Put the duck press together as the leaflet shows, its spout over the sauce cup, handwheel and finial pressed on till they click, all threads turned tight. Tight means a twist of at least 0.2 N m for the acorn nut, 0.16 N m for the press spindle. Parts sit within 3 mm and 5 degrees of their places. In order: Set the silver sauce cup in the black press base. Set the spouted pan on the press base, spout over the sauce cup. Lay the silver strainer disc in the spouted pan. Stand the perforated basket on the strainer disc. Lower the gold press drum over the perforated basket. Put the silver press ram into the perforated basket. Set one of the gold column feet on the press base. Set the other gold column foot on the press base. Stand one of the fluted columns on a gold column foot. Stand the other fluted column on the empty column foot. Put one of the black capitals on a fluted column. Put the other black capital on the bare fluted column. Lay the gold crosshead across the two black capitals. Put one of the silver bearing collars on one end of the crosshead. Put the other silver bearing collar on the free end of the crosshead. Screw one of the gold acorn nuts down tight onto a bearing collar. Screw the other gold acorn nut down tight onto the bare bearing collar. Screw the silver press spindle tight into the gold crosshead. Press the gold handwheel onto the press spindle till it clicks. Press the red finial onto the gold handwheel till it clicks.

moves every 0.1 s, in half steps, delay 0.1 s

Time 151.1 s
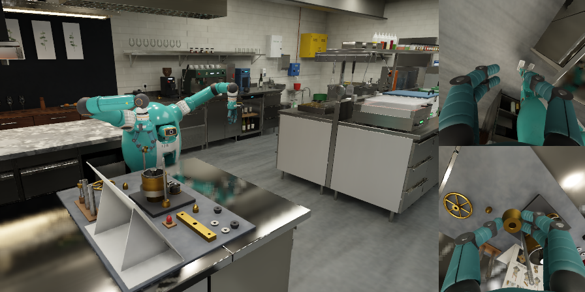C518 R406616592500600499600500491027t500477645i512523646m488521646e334567608 L521617746499600501461501408040t500529645i512472646m488472646e491567813

B500499500
hold
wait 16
R502486498500496500500
R503472493500492500500
R507454484500486500500
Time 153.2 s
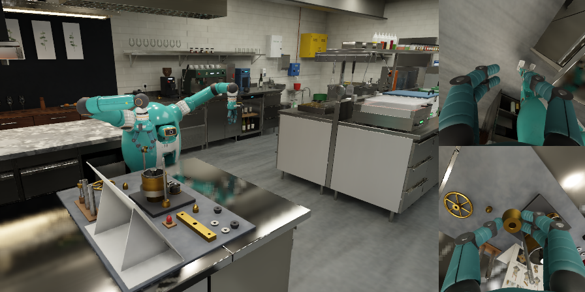C518 R406614592500600499600500493027t500477645i512523646m488521646e334566608 L520617746499600501461501408040t500529645i512472646m488472646e491567813

R510442471500480500500
R514434452500470500500
R517434437500464500500
R518446424498458502500
R517462418498456502500
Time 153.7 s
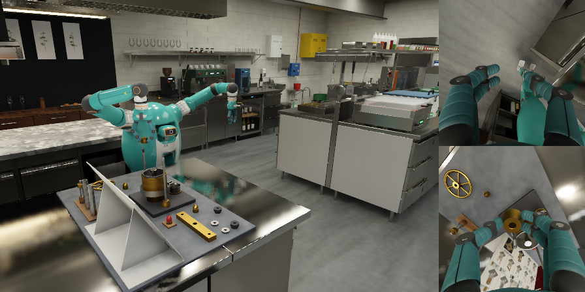C518 R409597580501600500598499518027t500477645i512523646m488521646e345563607 L520617746499600501461501408040t500529645i512472646m488472646e491567813

R512488428500462500500
R507510441498470500500e534498498
R501522461498482500500e518506496
R500522482e503510495
R501516494e496506499
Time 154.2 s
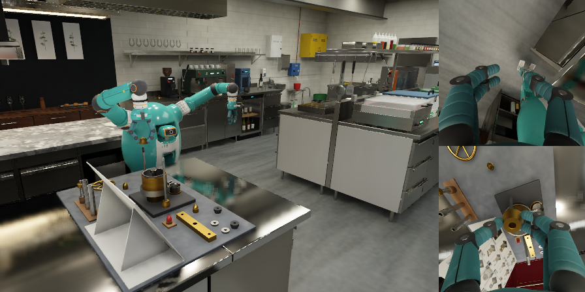C518 R411597565500600500590500544027t500477645i512523646m488521646e354564606 L520617746499600501461501408040t500529645i512472646m488472646e491567813

hold
hold
hold
R496502501498500502500
R495504503497500503500
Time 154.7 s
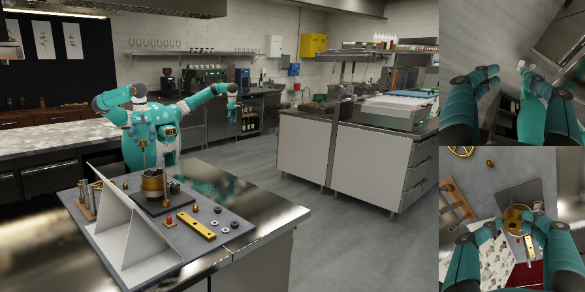C518 R411599564500600499590501544027t500477645i512523646m488521646e354564606 L520617746499600501461501408040t500529645i512472646m488472646e491567813

R497506503497500503500
R498506500
R500508500
R500508500
R500508500
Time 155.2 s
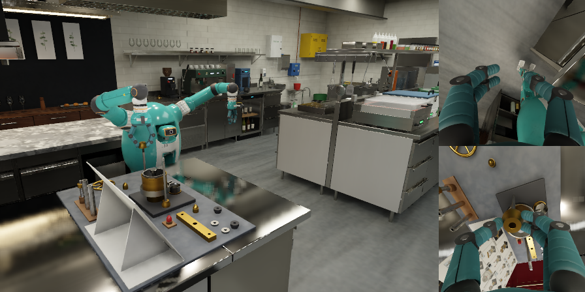C518 R411601564498600497590503544027t500477645i512523646m488521646e352564605 L520617746499600501461501408040t500529645i512472646m488472646e491567813

R500508500
hold
hold
hold
R500508502
R500516502
